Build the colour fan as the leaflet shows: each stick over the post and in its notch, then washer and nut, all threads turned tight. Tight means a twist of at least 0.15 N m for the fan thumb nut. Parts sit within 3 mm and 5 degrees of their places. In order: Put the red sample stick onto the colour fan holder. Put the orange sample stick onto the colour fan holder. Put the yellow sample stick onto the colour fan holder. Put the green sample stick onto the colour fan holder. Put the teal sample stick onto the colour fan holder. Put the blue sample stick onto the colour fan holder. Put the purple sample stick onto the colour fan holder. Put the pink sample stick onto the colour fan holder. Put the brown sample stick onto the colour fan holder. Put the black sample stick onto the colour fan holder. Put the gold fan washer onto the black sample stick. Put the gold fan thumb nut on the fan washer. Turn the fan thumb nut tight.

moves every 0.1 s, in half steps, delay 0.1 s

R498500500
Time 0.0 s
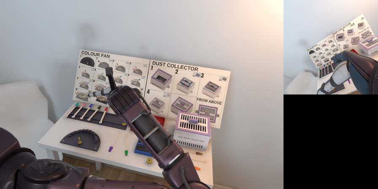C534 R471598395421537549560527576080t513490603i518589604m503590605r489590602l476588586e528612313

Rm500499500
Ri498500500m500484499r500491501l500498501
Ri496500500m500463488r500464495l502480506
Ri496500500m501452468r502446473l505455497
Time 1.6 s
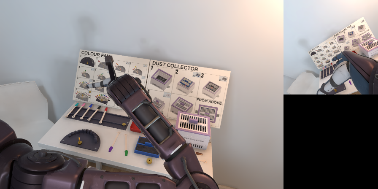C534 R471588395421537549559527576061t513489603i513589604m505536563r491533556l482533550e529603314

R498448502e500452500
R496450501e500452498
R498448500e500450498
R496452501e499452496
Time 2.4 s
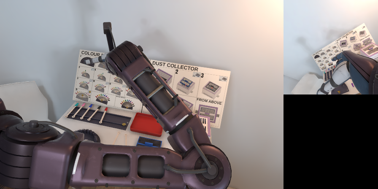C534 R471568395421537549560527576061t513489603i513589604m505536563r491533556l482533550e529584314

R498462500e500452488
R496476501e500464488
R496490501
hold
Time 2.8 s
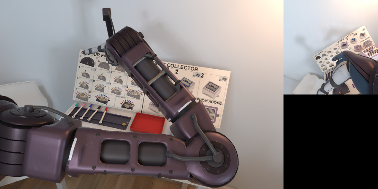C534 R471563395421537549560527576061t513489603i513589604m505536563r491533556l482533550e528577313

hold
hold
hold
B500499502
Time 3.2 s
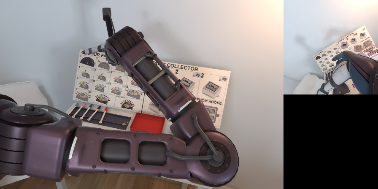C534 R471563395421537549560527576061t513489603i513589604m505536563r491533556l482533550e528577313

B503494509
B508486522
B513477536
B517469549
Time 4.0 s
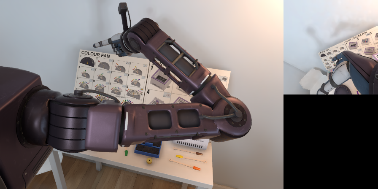C534 R474563414411537528539527588061t513489603i513589604m505536563r491533556l482533550e550577348

B528453575
B527453575
B525458568
B522462561
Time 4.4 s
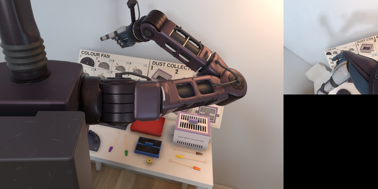C534 R473563431408537508519527594061t513489603i513589604m505536563r491533556l482533550e561577383

B518468551
B512476537
B508485524
hold
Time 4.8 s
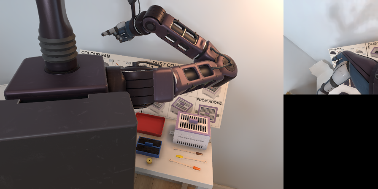C534 R470563440407537497508527596061t513489603i513589604m505536563r491533556l482533550e563577403

hold
hold
hold
hold
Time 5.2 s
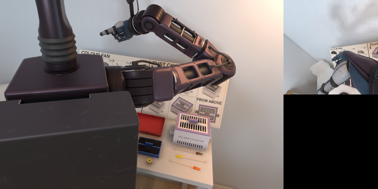C534 R469563439407537497508527596061t513489603i513589604m505536563r491533556l482533550e563577403

hold
hold
hold
hold
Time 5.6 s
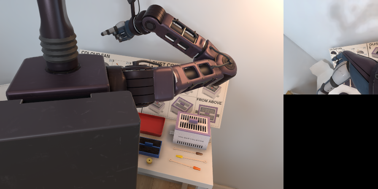C534 R470563440407537497508527596061t513489603i513589604m505536563r491533556l482533550e563577403

R496502501502498500500
R495504507505496497500
R491510516513492493500
R486518523522488489500
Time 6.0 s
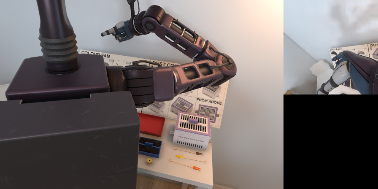C534 R469564441408538496506524597061t513489603i513589604m505536563r491533556l482533550e563577403

R482528532530482486500
R479538539537478482500
R479548545545476479500
R478562550552476473500
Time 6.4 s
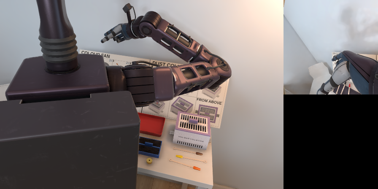C534 R466572448414551494493499600061t513489603i513589604m505536563r491533556l482533550e561583406

R478576552559474469500
R478590552564474464500e481554506
R478602550569472459500e478560504
R479614545570472455500e476562501
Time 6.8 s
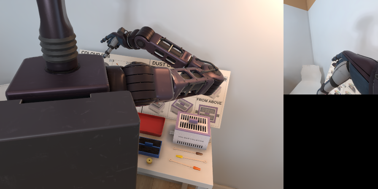C534 R463589459428569505471463588061t513489603i513589604m505536563r491533556l482533550e557593408

R479622539574472452500e477558497
R479626529573472450500e478558492
R481626518571472451500e479558488
R482624510570472451500e478558484
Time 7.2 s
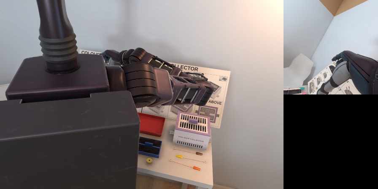C534 R460614466450581531441442555061t513489603i513589604m505536563r491533556l482533550e552604407

R484616499566474454500e479552480
R484606491563474456500e481546479
R485596485557476460500e483542479
R484582481550478465500e486538480
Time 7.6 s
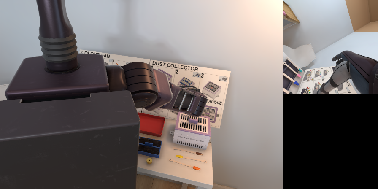C534 R457635467465574557417447518061t513489603i513589604m505536563r491533556l482533550e548614403

R488566480539482472500e488530482
R488550482530484477500e491522486
R491534487521490485500
R494518491513494491500
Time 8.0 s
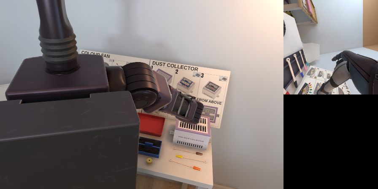C534 R455645464469566568409458499061t513489603i513589604m505536563r491533556l482533550e546618400

hold
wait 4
R498500498
hold
hold
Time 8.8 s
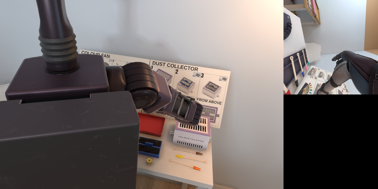C534 R455646463470564570408461496061t513489603i513589604m505536563r491533556l482533550e546619400

R496514499489500496500t500502501i500498501
R494530501478500490500t500509500i499491499
R493546506462500483500t500512496i500489497
R493556507450498478500t500512494i500488491
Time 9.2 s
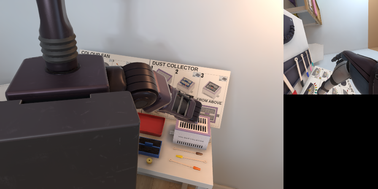C534 R455652463473575561406465501050t512495603i513580604m505536563r491533556l482533550e544617404

R493564507439498474500i500489487
R493568507433500471500i500490490e449462572
R493570507433500471500i501490495
R493566506439498474500t498495490i501490499
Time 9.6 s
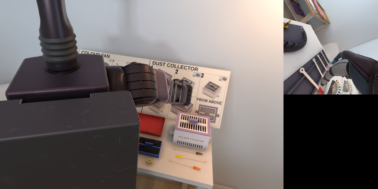C534 R454666464489596524402486511031t514508605i513566592m505536563r491533556l482533550e535609418

R493556504453498479500t499500488i501488500
R494546501469500486500t500509491i501495500
R498538498t501511494i501495500
R499530496495500497500t501509497i500497500
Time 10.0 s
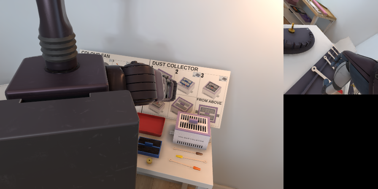C534 R454675464499600501401499512023t513511592i514557592m505536562r491533556l482533550e526611422

R499518496t501511499i500497500
Rt501509500
Rt500503500i500497499
Rt500505497i502490495m500500498r500500498l501501498
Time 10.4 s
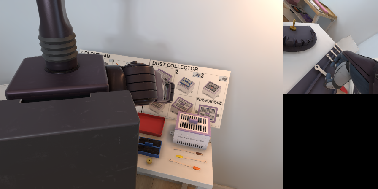C534 R454679464500600500401500512010t514523591i515554592m505536562r491533556l482533550e524612422

Rt500501500i500499500m500501500r500500499l501500500
R502500500t500503499i500498500m500501500
R507502505500502500500t500500501i499506503m500500501r500500501l500500501
R509506506
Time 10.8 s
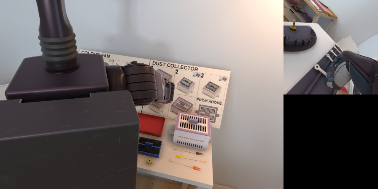C534 R454679464500600500401500512006t514526590i515551591m505537562r491533555l482533550e524613422

R507514503
R500518498502500500500i500501500
R498520498
R498516498
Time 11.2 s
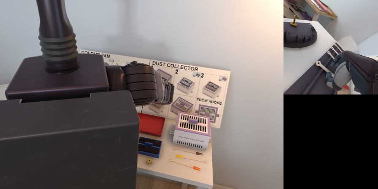C534 R455682465500600500401500513007t514525590i515554592m505537562r491533556l482533550e523614421

hold
hold
hold
Rt500505500i500495500
hold
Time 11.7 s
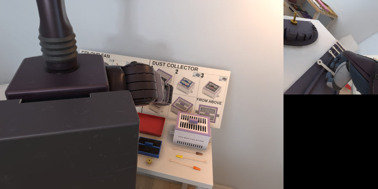C534 R455683465500600500401500513006t514526590i515553592m505537562r491533556l482533550e522615421

Ri500495500
Ri501495500
Rt501502500i501495500
Ri501495500
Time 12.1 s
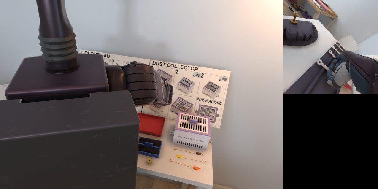C534 R455683465500600500401500513000t514530590i516547592m505537562r491533556l482533550e522615421

Rt500499500i500499500
R500500498t500502498i500497498m500500499r500500499l500500499
Rt501505497i501495496m500500497r500500497l500500498
Ri501496497l501500498
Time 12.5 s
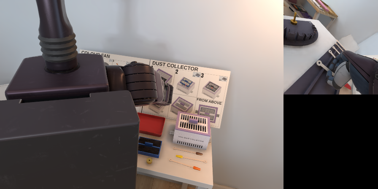C534 R455683465500600500401500513000t514529590i516546592m505537561r491533555l482533549e522615421

Rt501506497i501495497m500500497l501500498
Rm500500497r500500498l501500498
Rr500500498
Rm500500497r500500498l500500498
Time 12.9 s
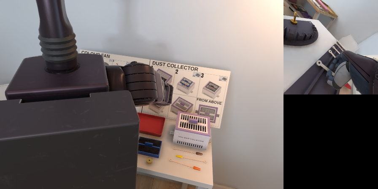C534 R456683465500600500401500513000t515529590i516546592m506537557r492533552l483533547e522615421

hold
Rm500500497r500500498l500500498
Rl501499500
Rm500500499
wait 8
R498494498
R498488498
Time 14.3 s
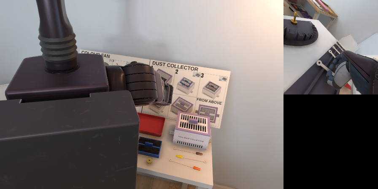C534 R455683465500600500401500513000t515529590i516546592m506537554r492533550l483532546e522615421

R500484498
R500482498
R500478498
R498478498
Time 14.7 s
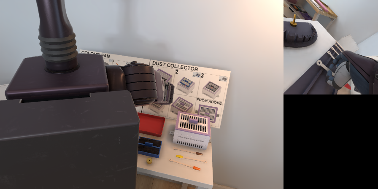C534 R455680465500600501401500513000t515529590i516546592m506537554r492533550l483532546e524613422

hold
R498494498
hold
hold
R497484495500494500500
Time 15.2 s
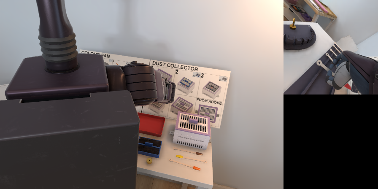C534 R455678465500600500401500513000t515529590i516546592m506537554r492533550l483532546e524612422

R491470486500484500500
R477466466500470500500
R462474443500458498500
R445484423500446498500
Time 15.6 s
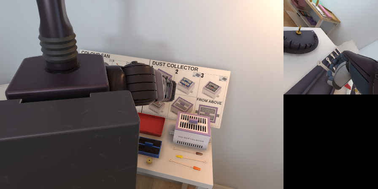C534 R452673459500600501400500496000t515529590i516546592m506537554r492533550l483532546e524611423

R437492413500436500500
R436498409500432500500e454504514
R438498407502430500500
R440498408502434500500
